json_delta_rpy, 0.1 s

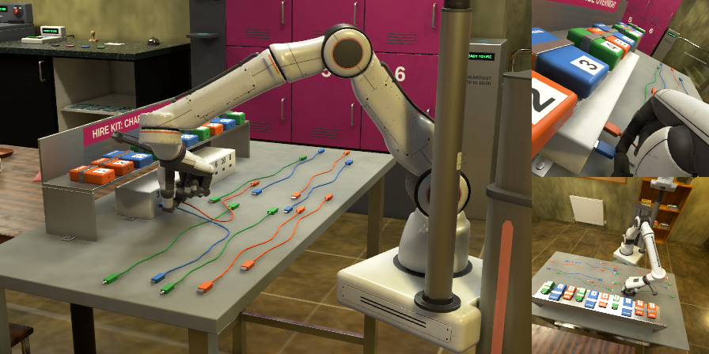R 577 318 843, 21 -2 -98, 40 -91 11, 0, tips 23 57 154, 26 76 158, 9 62 98, -14 57 87, -30 57 78. Base. Camera -793 1290 1401, 70 -65 -28, -68 -73 0

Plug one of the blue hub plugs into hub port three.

{"arm": {"middle": {"middle_x": 0.0, "middle_y": 0.0, "middle_z": -1.6}, "ring": {"ring_x": -0.4, "ring_y": 0.0, "ring_z": -1.5}, "little": {"little_x": -0.2, "little_y": 0.4, "little_z": -1.2}}}
